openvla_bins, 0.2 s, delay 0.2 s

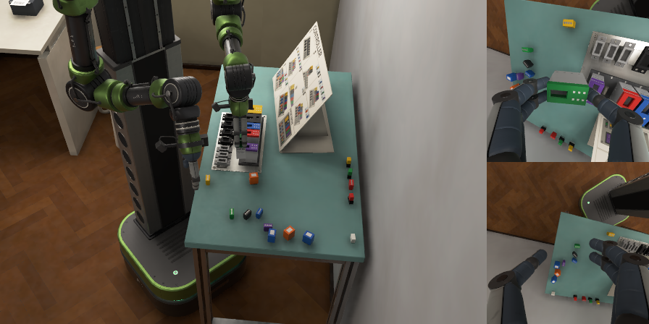R -135 31 1385, -1 68 73, -24 -71 66, 64, tips 0 -41 145, 12 40 146, -12 40 146. L -9 -74 1655, 3 90 44, -4 -44 90, 49, tips 0 33 144, 12 -34 146, -12 -34 146. Base. Camera 1303, 1 -68 -73

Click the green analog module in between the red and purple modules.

128 128 128 128 128 128 129 128 128 128 128 128 128 128 128 128 132 119 131 144 172 159 70 128 128 128 128 128 128 128 128 128 128 128 128
